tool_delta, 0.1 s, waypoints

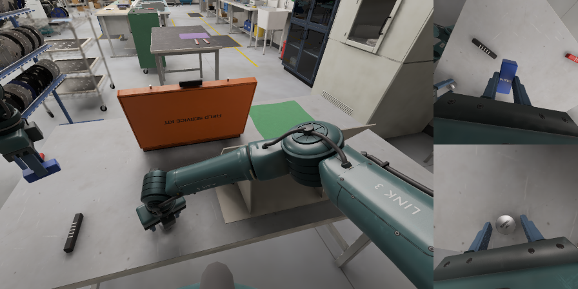R -150 534 296, -14 97 21, 83 0 56, 62. L -450 366 347, 0 100 1, -64 -1 77, 29. Base. Head 0 40. Camera 561, 0 64 77, 100 0 0

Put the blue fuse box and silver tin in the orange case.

R500500500499500501494 L499500500500500501496 B500500500 E499500
